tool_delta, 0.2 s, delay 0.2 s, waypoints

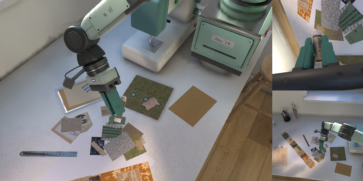R -46 595 410, 39 77 -51, -57 64 52, 18. Camera 711, 1 78 63, 100 -2 0

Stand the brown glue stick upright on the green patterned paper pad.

R472510487500496535492
